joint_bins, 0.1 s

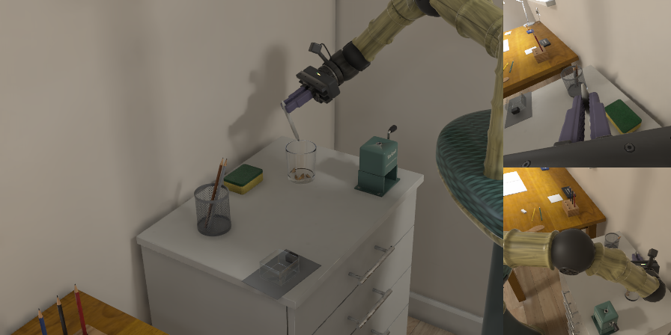R joints -10 77 18 64 57 66 45, 569 385 225, -34 87 -37, 93 37 3, 8. Torso joints 828. Camera -1082 706 986, 87 -12 -48, -16 -99 -5

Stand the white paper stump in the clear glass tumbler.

128 140 128 115 128 133 130 16 128
